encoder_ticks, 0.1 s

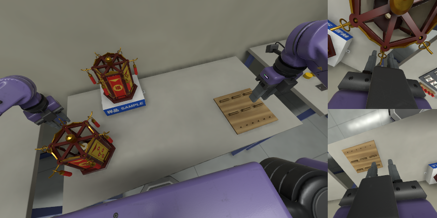R joints 118 103 85 128 -22 -146 -95, 330 -420 323, 0 0 -100, 0 100 0, 33. L joints 85 72 94 108 -58 -108 -75, 475 340 197, 0 0 -100, -56 83 0, 33. Torso joints 807. Base. Head -14 57. Camera 118 -16 709, 52 -13 -84, -24 -97 0
3394,3215,3016,3502,1793,392,973,33,3010,2870,3112,3282,1390,824,1192,33,807,0,0,2048,1892,2700

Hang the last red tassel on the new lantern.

3394,3214,3015,3501,1793,393,972,33,3054,2860,3116,3256,1445,766,1205,58,807,0,0,2048,1893,2700
